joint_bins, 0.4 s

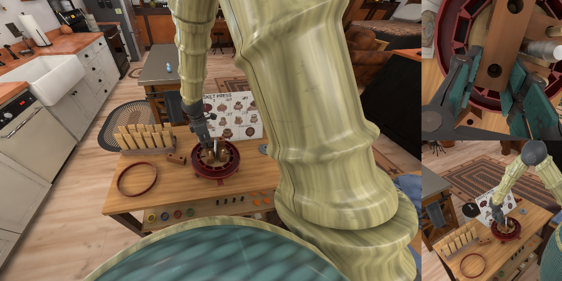R joints 145 -10 5 119 -13 -30 121, 623 -179 155, -4 -22 -97, -98 18 0, 33. Torso joints 675. Base. Camera 127 -27 704, 65 -23 -72, -33 -94 0

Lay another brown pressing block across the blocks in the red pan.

127 128 128 128 128 128 128 104 128 128 128 128
